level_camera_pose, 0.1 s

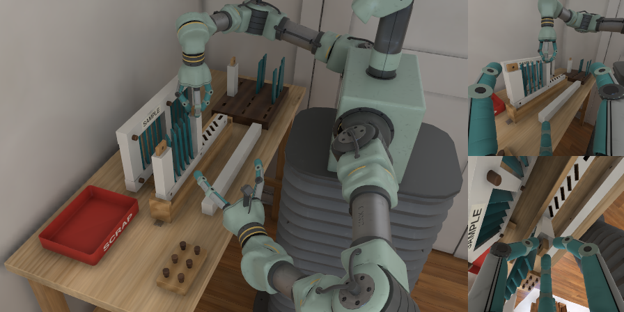R -99 648 1057, 0 100 1, 95 0 -32, 26, tips 0 -21 146, 18 11 147, -18 10 147. L 0 651 736, -31 -6 95, 83 -50 24, 142, tips 0 82 147, 71 -41 147, -71 -41 147. Base. Camera 847, 1 61 79, 100 -2 0
R475662514500600501595500468026t500500500i500500500m500500500 L500663434469494595583450524142t500500500i500500500m500500500 B500500500

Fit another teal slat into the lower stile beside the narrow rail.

R476657514500600501595500468027t500500501
